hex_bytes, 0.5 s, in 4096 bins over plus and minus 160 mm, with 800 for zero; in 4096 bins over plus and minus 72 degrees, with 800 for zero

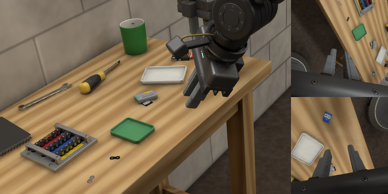R 77 481 1104, 0 100 0, 62 0 -78, 36. L 24 423 735, -42 84 35, -6 -41 91, 16. Camera 616, -7 49 87, 99 14 0

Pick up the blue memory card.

8C07AD8C280480243BAB68939F4B3B5879AD6E9DAC
